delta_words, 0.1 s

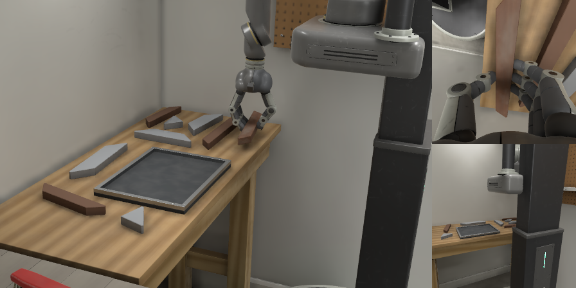R 130 591 1774, 0 100 0, -97 0 23, 29, tips 0 -27 175, 30 25 178, 0 25 178, -30 25 178. Camera 639, 1 35 94, 100 -3 0

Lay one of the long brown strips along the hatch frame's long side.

R up 27 near 1 tipaway 0 close 15t500516494i500491497m500491497r500491497
